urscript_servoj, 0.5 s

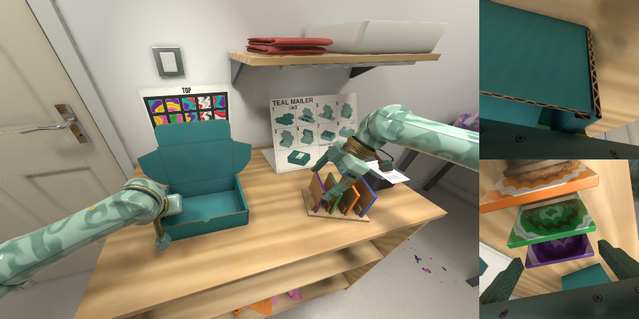R joints 108 80 -90 108 134 -89 -16, 494 -354 104, 15 38 -91, -93 36 0, 110. L joints 78 32 -73 114 75 -111 107, 571 108 22, 53 -2 -85, 3 100 0, 9. Torso joints 197. Base. Head -15 36. Camera 216 -23 445, 78 -21 -59, -26 -97 0
servoj([1.8887, 1.3982, -1.5666, 1.8919, 2.3312, -1.5461, -0.2844]) # right
rq_move(0) # right
servoj([1.3632, 0.5571, -1.2715, 1.9842, 1.3043, -1.9321, 1.8744]) # left
rq_move(233) # left
set_torso([0.197])
set_base([0.000, 0.000, 0.0000])
set_head([-0.2602, 0.6285])

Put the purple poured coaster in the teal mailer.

servoj([1.8929, 1.3950, -1.5637, 1.8893, 2.3364, -1.5536, -0.2788]) # right
rq_move(42) # right
servoj([1.3487, 0.5634, -1.2749, 1.9927, 1.2628, -1.9125, 1.8693]) # left
rq_move(237) # left
set_base([0.000, 0.000, 0.0001])
